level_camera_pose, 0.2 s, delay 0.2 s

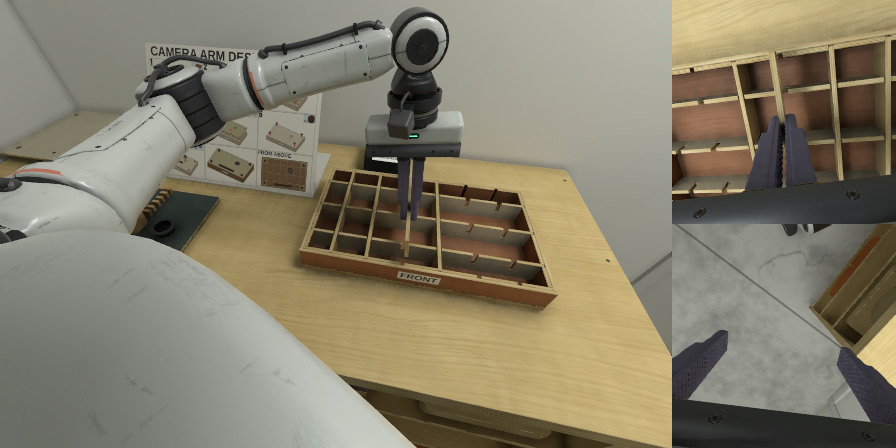R 451 298 -125, 0 100 0, -28 0 96, 128. L 128 355 374, 13 99 -8, -97 14 21, 5. Base. Head 41 46. Camera 459, 0 72 69, 100 0 0
R613575219500600500472500596128 L532589343513599492403514521005 B500500500 E500500

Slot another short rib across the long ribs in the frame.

L532591343512599491403514521000
